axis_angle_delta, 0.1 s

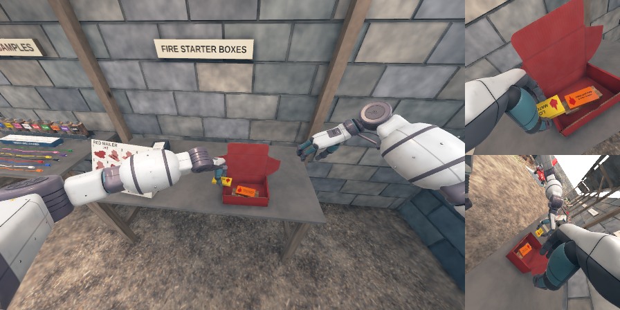R 683 -284 1124, 27 15 -95, -16 98 11, 52, tips 21 20 153, 30 92 154, 6 94 154. L 687 118 942, -1 -14 -99, -99 11 -1, 43, tips 21 -24 153, 30 -87 155, 6 -87 154. Base. Camera 125 8 1553, 78 7 -62, 10 -100 0

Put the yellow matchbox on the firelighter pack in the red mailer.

right position: 3.3 4.4 1.6; rotation: -0.08 -0.19 0.98 14.8; gripper: 3.7; thumb: 0.1 0.8 -0.1; index: 0.0 -0.4 -0.1; middle: 0.0 -0.2 -0.1
left position: 0.6 -5.2 -0.7; rotation: -0.06 0.35 -0.94 1.1; gripper: 2.8; thumb: 0.1 -1.2 -0.2; index: -0.1 0.8 -0.1; middle: 0.0 0.5 -0.1
base: 0.0 0.0 0.0
